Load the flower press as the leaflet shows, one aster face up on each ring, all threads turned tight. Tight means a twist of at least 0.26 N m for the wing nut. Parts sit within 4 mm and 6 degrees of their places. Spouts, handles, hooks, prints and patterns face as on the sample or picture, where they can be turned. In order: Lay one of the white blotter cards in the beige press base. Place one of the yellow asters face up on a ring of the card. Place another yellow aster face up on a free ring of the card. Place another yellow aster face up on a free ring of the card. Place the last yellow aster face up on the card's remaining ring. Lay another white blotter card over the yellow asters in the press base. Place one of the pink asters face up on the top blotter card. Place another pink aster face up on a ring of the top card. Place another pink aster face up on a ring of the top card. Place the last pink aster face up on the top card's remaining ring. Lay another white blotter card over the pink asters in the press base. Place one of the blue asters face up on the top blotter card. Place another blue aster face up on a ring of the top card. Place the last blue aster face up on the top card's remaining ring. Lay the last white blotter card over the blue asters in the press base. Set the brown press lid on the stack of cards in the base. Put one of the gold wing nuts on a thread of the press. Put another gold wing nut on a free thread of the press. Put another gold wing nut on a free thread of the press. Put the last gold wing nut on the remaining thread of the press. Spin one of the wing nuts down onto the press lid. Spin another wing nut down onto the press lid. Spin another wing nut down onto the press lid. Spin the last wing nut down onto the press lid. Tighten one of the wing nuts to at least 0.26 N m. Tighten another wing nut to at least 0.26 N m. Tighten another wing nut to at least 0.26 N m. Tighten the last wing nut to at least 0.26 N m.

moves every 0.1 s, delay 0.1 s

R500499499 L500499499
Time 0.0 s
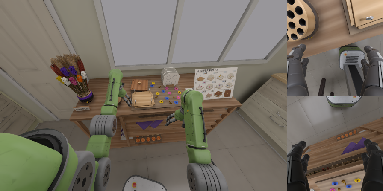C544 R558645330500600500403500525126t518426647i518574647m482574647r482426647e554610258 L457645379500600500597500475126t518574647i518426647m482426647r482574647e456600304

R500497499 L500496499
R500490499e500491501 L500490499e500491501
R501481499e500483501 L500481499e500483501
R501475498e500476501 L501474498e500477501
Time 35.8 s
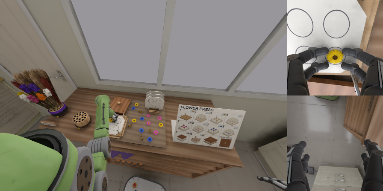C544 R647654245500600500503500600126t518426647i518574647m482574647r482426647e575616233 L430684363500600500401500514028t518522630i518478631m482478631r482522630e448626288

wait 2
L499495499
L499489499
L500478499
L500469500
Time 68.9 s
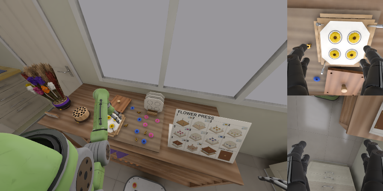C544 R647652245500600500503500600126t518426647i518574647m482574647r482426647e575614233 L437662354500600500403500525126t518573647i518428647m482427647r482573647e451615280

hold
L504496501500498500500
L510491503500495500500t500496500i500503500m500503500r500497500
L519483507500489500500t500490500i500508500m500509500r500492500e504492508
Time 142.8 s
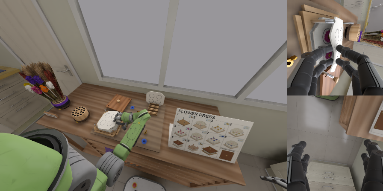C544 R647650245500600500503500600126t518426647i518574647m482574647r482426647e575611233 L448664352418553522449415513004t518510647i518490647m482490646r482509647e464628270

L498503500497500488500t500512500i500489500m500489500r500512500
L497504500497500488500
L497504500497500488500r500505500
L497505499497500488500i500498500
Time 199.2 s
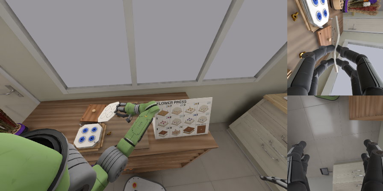C544 R647650245500600500503500600126t518426647i518574647m482574647r482426647e575611234 L456633350410537524464407509000t518506646i518492646m482492646r482507646e468619273

L499500499
hold
B500500504
B500500516
B500500534
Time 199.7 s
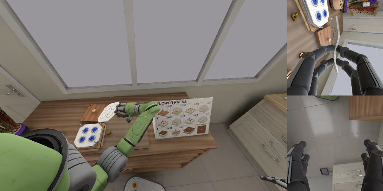C544 R647650245500600500503500600126t518426647i518574647m482574647r482426647e575611233 L456633350410537523464407509000t518506646i518492646m482492646r482507646e468620273

B500499550
B501499562
B501499569
B500500570
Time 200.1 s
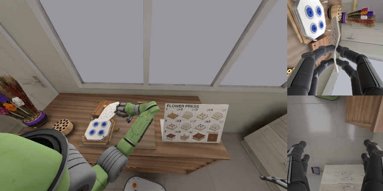C544 R647650245500600500503500600126t518426647i518574647m482574647r482426647e575611232 L456633350410537523464407509000t518506646i518492646m482492646r482507646e470620274

B500499565
B500499555
B500499541
B500500523
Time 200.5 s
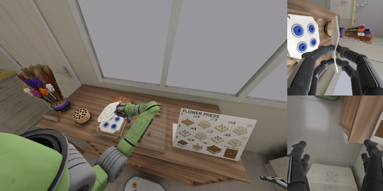C544 R647650245500600500503500600126t518426647i518574647m482574647r482426647e575611233 L456633350410537523464407509000t518506646i518492646m482492646r482507646e469620273

hold
hold
hold
hold
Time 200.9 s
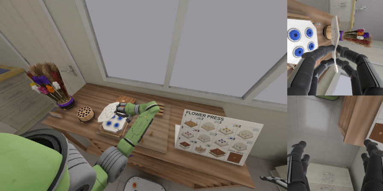C544 R647650245500600500503500600126t518426647i518574647m482574647r482426647e575611234 L456633350410537523464407509000t518506646i518492646m482492646r482507646e468620273

hold
L500505500
L501511500
L502521500500501500500
L502528500
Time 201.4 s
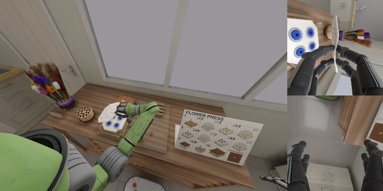C544 R647650245500600500503500600126t518426647i518574647m482574647r482426647e575611234 L456635351410537523464407509000t518506646i518492646m482492646r482507646e469620273

L501534500
L500535500
L500533499
L502529498500501499500t500491496i500514493m500514493r500485492
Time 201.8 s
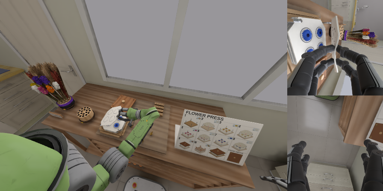C544 R647650245500600500503500600126t518426647i518574647m482574647r482426647e575611234 L457648351410537524464407509000t518506646i518492646m482492646r482507646e469623273

L503522498499501497500t500497499i500505498m500505498r500495498
L504517498499500494500t500501500i500499500m500499500r500501500
L503512498498500492500t500501500i500499500m500499500r500501500
L502509498497500490500t500502500i500498500m500498500r500502500
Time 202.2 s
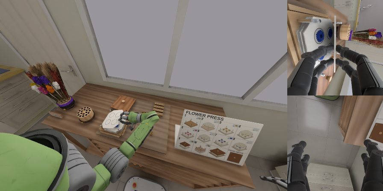C544 R647650245500600500503500600126t518426647i518574647m482574647r482426647e575611233 L459658350412540524461408510000t518507646i518491646m482491646r482508646e469625273

L500506499497500488500t500502500i500498500m500498500r500502500
L499504499497500487500t500506500i500494500m500495500r500506500
L499503500497500488500t500512500i500489500m500489500r500511500
L498504500497500488500t500512500i500489500m500489500r500512500
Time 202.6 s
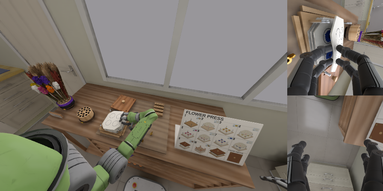C544 R647650245500600500503500600126t518426647i518574647m482574647r482426647e575611233 L460662350419555522447416514007t518510647i518488646m482488647r482510646e467624272

L498504500497500488500
L497504499496500488500t500504500r500505500
L497504500496500488500m500498500
L496505500497500487500
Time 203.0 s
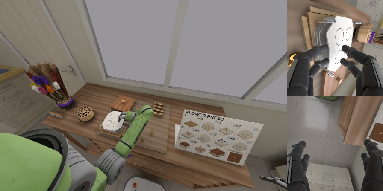C544 R647650245500600500503500600126t518426647i518574647m482574647r482426647e575611234 L460664350430568519434427518029t518522647i518477646m482478647r482522646e465623271

L496505500497500487500r500501500
L496505500497500488500
L497505500497500489500
L499504500498500491500
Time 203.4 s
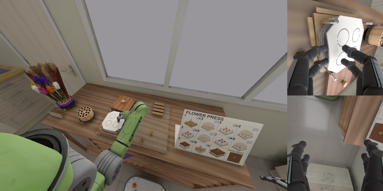C544 R647650245500600500503500600126t518426647i518574647m482574647r482426647e575611234 L459667350443581516422441521030t518523647i518477646m482477647r482523646e463622271

L500504499498500493500
L501502498499500496500
L501501498
L501500498
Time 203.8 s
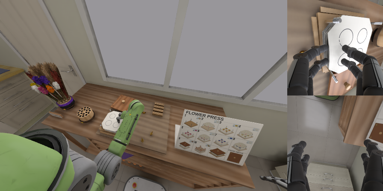C544 R647650245500600500503500600126t518426647i518574647m482574647r482426647e575611233 L459668350451586513417450523030t518523647i518477646m482477647r482523646e462622270

L501499498
L502497499500500499500
L504495498499500497500
L506491498498500494500
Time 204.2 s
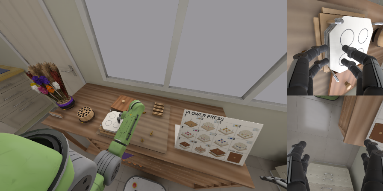C544 R647650245500600500503500600126t518426647i518574647m482574647r482426647e575611234 L461668350452587513416450523030t518523647i518477646m482477647r482523646e462621270

L508489497497500491500
L510486497497500489500
L509487497497500488500
L508488497497500488500
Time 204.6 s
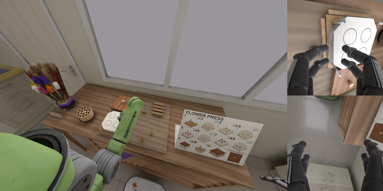C544 R647650245500600500503500600126t518426647i518574647m482574647r482426647e575611233 L464665349460591511412459524030t518523647i518477646m482477647r482523646e462618271

L505492497497500491500
L503494498498500494500
hold
hold
